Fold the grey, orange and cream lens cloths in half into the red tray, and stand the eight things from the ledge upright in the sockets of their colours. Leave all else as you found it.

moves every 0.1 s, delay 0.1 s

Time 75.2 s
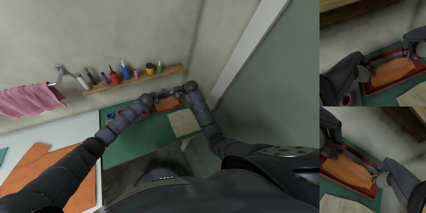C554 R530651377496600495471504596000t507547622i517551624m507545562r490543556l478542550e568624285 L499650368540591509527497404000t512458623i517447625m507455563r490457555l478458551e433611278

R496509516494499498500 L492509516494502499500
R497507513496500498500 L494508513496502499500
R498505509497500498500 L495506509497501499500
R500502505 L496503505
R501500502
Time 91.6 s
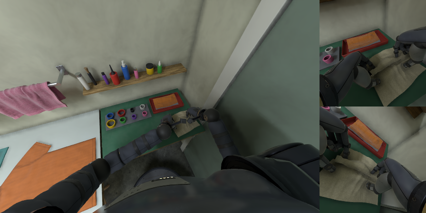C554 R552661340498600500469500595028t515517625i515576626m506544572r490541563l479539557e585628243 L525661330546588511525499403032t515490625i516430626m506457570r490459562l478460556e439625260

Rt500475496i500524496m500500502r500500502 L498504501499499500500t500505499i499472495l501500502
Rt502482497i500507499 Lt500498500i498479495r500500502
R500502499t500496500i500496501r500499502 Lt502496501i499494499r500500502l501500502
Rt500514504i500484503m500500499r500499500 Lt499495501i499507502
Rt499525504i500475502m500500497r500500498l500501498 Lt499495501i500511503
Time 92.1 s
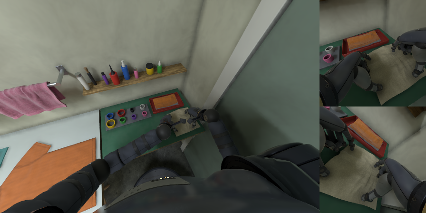C554 R552661339498600500469500595068t516489622i515600624m506544574r490541565l479539559e585628243 L524661330546588511525499403060t516501624i515397622m506456574r490459565l479461558e439625259

Rt500533502i501468500r500500497l501500497 L500502501i500509502l500500501
R501504500t501528500m500500497r500500497l501501497 Lt498495501i500508502
Rt501521498m500500497r500500497l501501498 Lt498495500i500507501
R500503502i501495499m500500497r500500497l501501498 Li500507501
R500502503t500514499i500500499m500500497r500500497l500500498 Lt499497500i500506501
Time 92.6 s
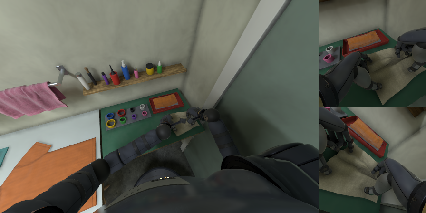C554 R552661339499600498469501595030t515510625i516568624m506544569r490541561l479540556e585628244 L524661331546588511526499403052t516498625i515407625m506456574r490459566l479461560e439625260

Rt500510499i500499500m500500497r500500497l500500498 Lt500492501i501510501m500500497r500500498l500500498
R500501502t500507500i499501501m500500497r499501498l500500498 Lt500494500i500508500r500500497
Rt500505500l500501499 L500503499t500496500i500505500m500500497l501500497
Rt500504500m500500501r500501501l500500501 Lt499498500m500500497r500500497
R500501501m500500503r500500502l500500502 Lt499499500i500503500
Rm500500504r500500503l500499503 Lm500500499r499500500
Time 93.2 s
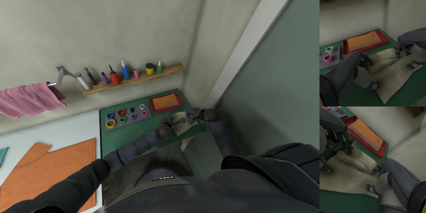C554 R552661339499600499469501595023t516518625i515568625m506544566r490541558l479541553e585628243 L524661331546588512526499403045t516494625i516412625m506456570r490459562l479461557e439625259

Rm500500504r500500503 Li499502500m500500501
Rt500503499r500500503l501499502 Lt499500500m500500502r500500502l500500501
Rm500500502l501500502 Lm500500502
Rm500500502r500499502 Lm500500502l500500501
R500500501i500501500l500500501 Li500501500r500500501l500500501
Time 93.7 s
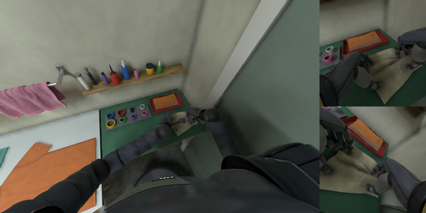C554 R552661339499600499469501595020t516520624i515568625m506543571r490541563l479540557e585628243 L524661330546588511525499403045t516494625i515412625m506456571r490459563l479461557e439625259

hold
Rm500500501r500500501l500500501 Lm500500501r500500501
hold
Rt499500501 Ll500500501
R500498500 L500500499
R499494500 L499496499
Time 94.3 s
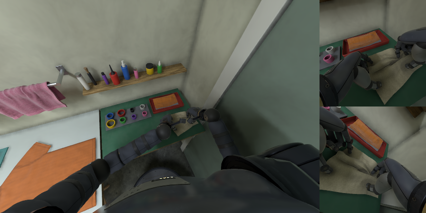C554 R552660339499600499469500595020t515521624i516569625m506543572r490540565l479540558e585628243 L524661330546588511526499403045t516494625i516412625m506456573r490460564l478461558e439625259

R499488500 L498490499i499501500
R499483499t500494500i499510501m500501502r500500501l500499501 L496483499500499500500t499504500i499496500m500500502r500500502l501500501
R498482500501499500500t500485500i499518501 L496481498
R498485500t500482500i499520500 L497484499501499500500i500496500m500500501
R499491500 L499491500
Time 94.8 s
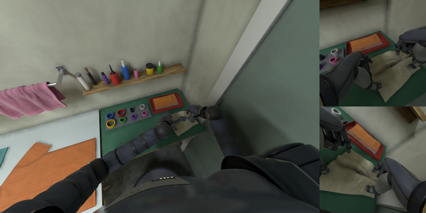C554 R551653339499600500469500595037t515512625i515582626m506544574r490540566l478539559e586628245 L523654329546588512527499404049t515497625i515409625m506456574r490460566l479461560e438625259

R500496500i500506499
L500499500
hold
hold
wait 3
R501501494t500507500i500493501 L498499498499500501500
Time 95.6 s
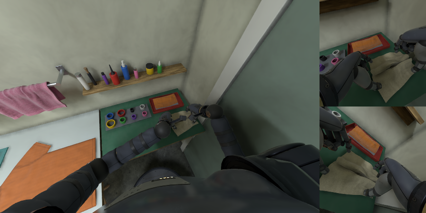C554 R551652339499600500469500595051t515502625i514591625m506544574r490540566l478539559e587628245 L522652330545588512527500404050t515498625i515408625m506456574r490460566l479461560e438625260

R502501488t500509500 L496499497499500502500
R504501482t500503500 L493498496499501503500
R505502479500501500500t500503500i500497500 L491498494499501504500
R505504479t500501500i501499500 L490498493499501504500
R505507480t500509499i501492499m500500498r500500499l501501499 L490499493499501504500e492498502
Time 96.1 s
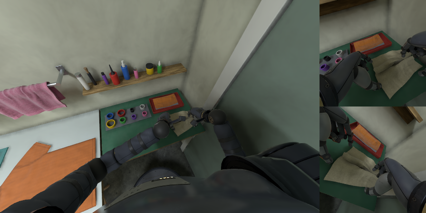C554 R553652331498600500469499595041t515509625i515584626m506544574r490540566l478539559e588626238 L519652327541591510526499403050t515498625i515408625m506456574r490460566l479461560e436625260

R504512482t500499500i501500500m500499500r500500501l501500500 L491500493499501504500
R503515485t501510499i501490499m500499499r500500499l500500499 L492500493499501504500
R503515490t500498500i500503500m500500501r500500501l500500501 L493500494499501503500
R502512494 L495500495499501502500
R501507497i499506500
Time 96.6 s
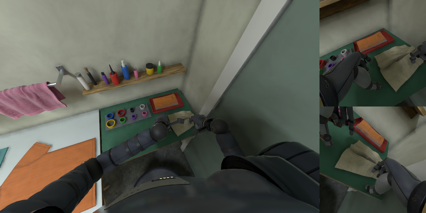C554 R555659324499600500469500595032t515514624i516579625m506543574r490540566l479539559e589624227 L514651324535593508524499403050t515498625i515408625m506456574r490460566l479461560e433624260

L499500499500500501500
L500500500
hold
hold
R499500500
R499501500
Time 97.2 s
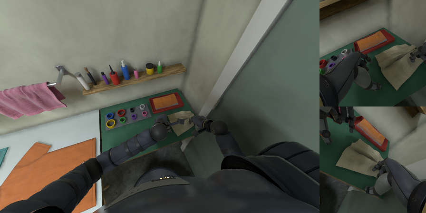C554 R555660323499600500469500595037t515511624i515583625m506544574r490540566l479539560e589624226 L514652323534594508524500403050t515498625i515408625m506456574r490460566l479461560e432624260

R500501500
hold
hold
R500501500
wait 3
R500501500
hold
hold
R500501498
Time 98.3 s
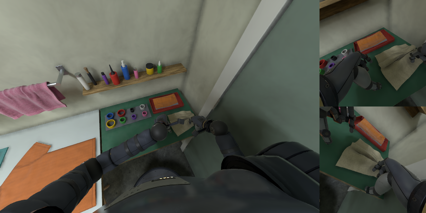C554 R555661323499600500469499595037t515511624i515583625m506544574r490540566l479539560e589624226 L514652324534594508524500403050t515498625i515408625m506456574r490460566l479461560e432624260

R501501496
R501501494
R501501492t500499500
R501501490i501497500
R501501490
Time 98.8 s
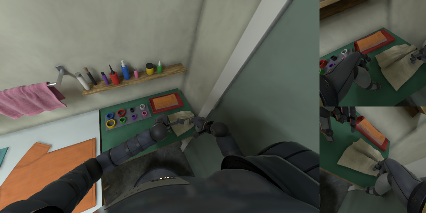C554 R555661321498600500469499595039t515511624i514586625m506544574r490540566l479539560e589623223 L514652323534594508524500403050t515498625i515408625m506456574r490460566l479461560e432624260

R500501491
R499501491i501495501
R499501491
R498501491
R498501491i501494500
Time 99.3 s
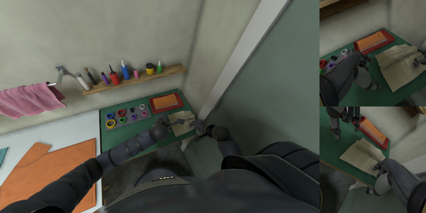C554 R555661316498600501470499595039t515510624i515586626m506544574r490540566l479539560e589621218 L514652323534594508524500403050t515498625i515408625m506456574r490460566l479461560e432624260

R497501490i500494500
R496501490
R495501491499500501500
R495501492
R495501492i501496499
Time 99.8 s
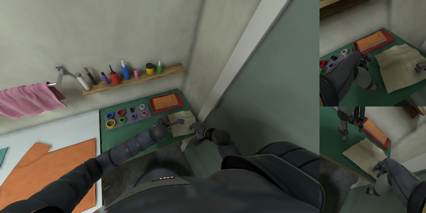C554 R554660312498600500470499595038t515510624i514582626m506544574r490540566l479539560e588619214 L514652324534594508524500403050t515498625i515408625m506456574r490460566l479461560e432624260

R496501493
R497501495
R498501497i501499500
hold
Ri501500500
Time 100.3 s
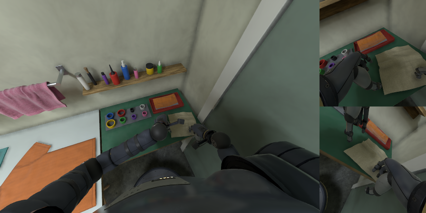C554 R552661309498600500470499595036t515511624i515580625m506544574r490540566l479539560e587619211 L514652324534594508524500403050t515498625i515408625m506456574r490460566l479461560e432624260

hold
R499500500t500497500i501504501 Lt500498500i500502500
R499495501t500494500i501508501 L500500502500501499500t500496500i500505500r500500499l500500499
R500489503500501499500i501509501 L502501503500502499500t500499500i500502500r499500500l500501500
R501486508500502500500i500505500 L503502505500503499500t501495500i501506500m500500499r500500499l500500499
R501486513499504501500 L505502506500504499500t500501500i500499500m500501500r500500501l500500501
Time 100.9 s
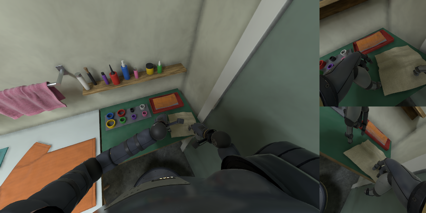C554 R552658310498600500471500596046t515506624i516589626m506544574r490540566l479539560e586619212 L515652324535593507522499403046t514495625i515412625m506456574r490460566l479461559e432624260

R502489521499505501500i499499499 L506502507500505499500t500501500i500498500m500500501
R502493527499506501500 L508503507501505499500m500500501
R502496530500507502500 L507505507501504500500
R501498530500507502500 L507506506500504500500r500500499l500500499
R499501527500507502500 L506509505500503500500
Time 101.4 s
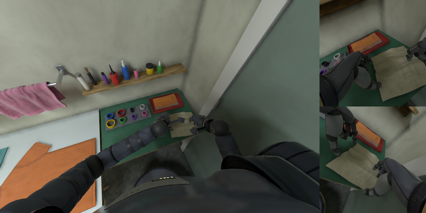C554 R553654322495600499481500598047t515505624i515588625m506544574r490540566l479539560e584625224 L518654328537593505514500401047t515495625i515411625m506456575r490460567l479461560e433623262

R498504524500506502500 L505513504500503500500
R498506519499504502500 L503513503
R499505514500503502500 L502510502500501499500
R499503507500502501500 L502505501
hold
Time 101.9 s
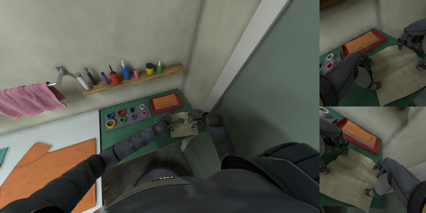C554 R552656333491600499489500599047t515505624i515588625m506544574r490540566l479539560e579629235 L520659329537593503510499401047t515496625i515411625m506456575r490460566l479461559e435623263

L500500500
Le498498504
hold
hold
hold
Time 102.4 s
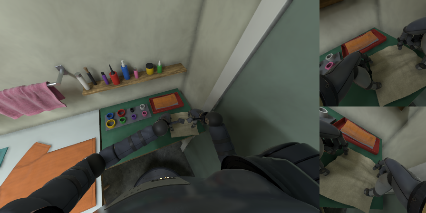C554 R552656333492600499489500599047t515505624i515588625m506544574r490540566l479539560e579630235 L521660330538593503511499401047t515496625i515411625m506456575r490460566l479461559e434622264

L500500500
L501502500
L501503500
L501502500
hold
L501501500
L501502500
Lt501501499
hold
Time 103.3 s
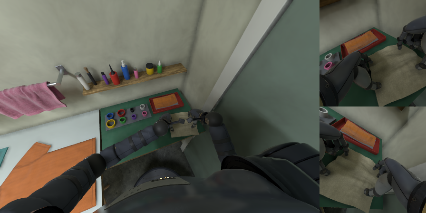C554 R552656333492600499489500599047t515505624i515588625m506544574r490540566l479539560e579630236 L521660330538593503510499401047t514496624i515411625m506456575r490460566l479461559e435622264

L501503500
Lt501500500
hold
hold
Lt500493501i500505500
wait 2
L500502500t500495500i500505500
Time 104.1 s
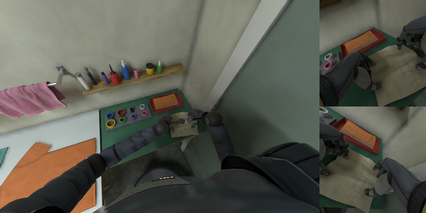C554 R552656333492600499489500599047t515505624i515588625m506544574r490540566l479539560e579630236 L521660330538593504510500401046t515496624i515413625m506456575r490460566l479461559e435623264

Li500505500
Lt500496500i500505500
L500503500t500496500i500505500
Lt500495500i500505500
Li500505500
Li500505500
Lt500495500i500505500
Li500505500
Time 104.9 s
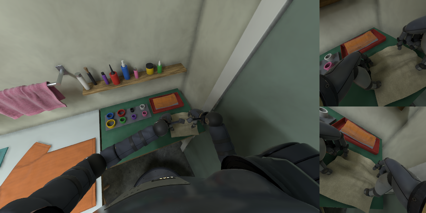C554 R552656333492600499489500599047t515505624i515588625m506544574r490540566l479539560e579630236 L521660330538592504510500401039t516491624i515418625m506456575r490460566l479461559e435622264

L500504499t499495500i500505500
Lt499495500i500501500
hold
Lt499499500
Lt500490499i501510499m500500498r500500499l500500499
Lt501481498i502520497m500500497r500500497l501500497
L500503499t501474496i502526495m500500497
Lt501474495i502521495m500500497r500500497l501499497
Lt500480495i501515496m500500497r500500497l501500498
